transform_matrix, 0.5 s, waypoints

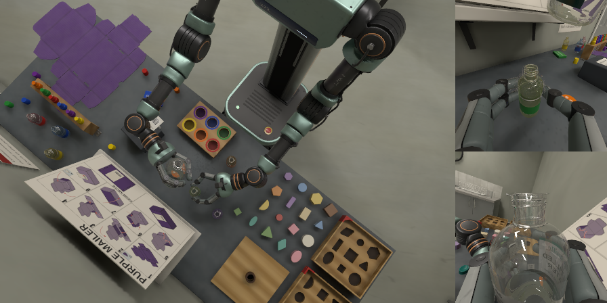R 680 48 285, 19 98 -4, 92 -16 36, 11, tips 0 -18 143, 12 10 143, -12 9 142. L 686 78 99, 73 -61 -30, -65 -76 -1, 30, tips 0 23 144, 12 -24 146, -12 -25 146. Base. Camera 659 202 1303, -13 -10 -99, -62 78 0
right matrix: -0.351 0.918 0.185 0.680 0.102 -0.159 0.982 0.048 0.931 0.364 -0.038 0.285; gripper: 0.011; thumb: 0.000 -0.018 0.143; index: 0.012 0.010 0.143; middle: -0.012 0.009 0.142
left matrix: 0.223 -0.647 0.730 0.686 -0.203 -0.763 -0.614 0.078 0.953 -0.012 -0.301 0.099; gripper: 0.030; thumb: 0.000 0.023 0.144; index: 0.012 -0.024 0.146; middle: -0.012 -0.025 0.146
base: 0.000 0.000 0.000

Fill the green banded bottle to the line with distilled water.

right matrix: -0.352 0.918 0.185 0.679 0.105 -0.158 0.982 0.048 0.930 0.365 -0.041 0.285; gripper: 0.000; thumb: 0.000 -0.002 0.137; index: 0.012 0.000 0.140; middle: -0.012 0.006 0.141
left matrix: 0.222 -0.647 0.730 0.686 -0.203 -0.763 -0.614 0.078 0.954 -0.012 -0.301 0.087; gripper: 0.015; thumb: 0.000 -0.008 0.130; index: 0.012 -0.001 0.137; middle: -0.012 -0.001 0.138
